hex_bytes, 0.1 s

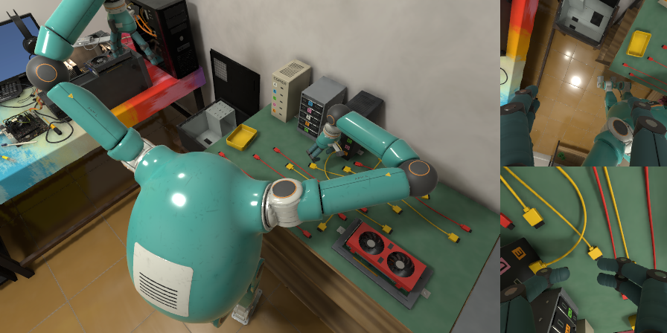R 240 853 713, -5 99 13, -90 1 -44, 35, tips 0 -27 130, 12 25 130, -12 25 131. L -401 502 867, 0 100 0, 91 0 -41, 126, tips 0 75 145, 12 -74 147, -12 -74 147. Base. Camera 1722, -3 79 62, 100 4 0

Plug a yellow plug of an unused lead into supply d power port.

7F68398137C3806645B91800800800800800800800800800800800800800800800000800800800800800800800800800800800800
